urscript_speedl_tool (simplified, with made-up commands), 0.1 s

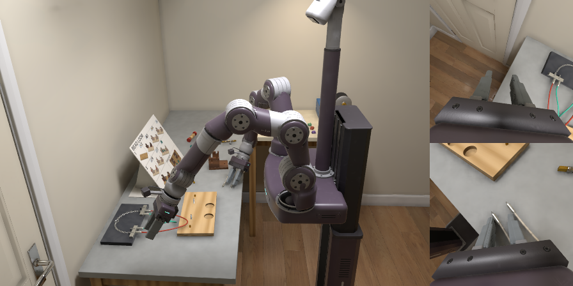R 43 1003 1664, -44 77 -47, -73 0 69, 29. L -251 814 1053, -54 82 -18, -23 6 97, 41. Base. Camera 1021, -2 43 90, 100 4 0

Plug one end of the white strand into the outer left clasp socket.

right: speedl(in_tool([0.000, 0.000, 0.000, -0.04, 0.01, 0.02]), a=5)
right: rq_move(176)
left: speedl(in_tool([0.000, 0.000, 0.000, 0.00, 0.00, 0.00]), a=5)
left: rq_move(144)
set_base([0.000, 0.000, 0.00])
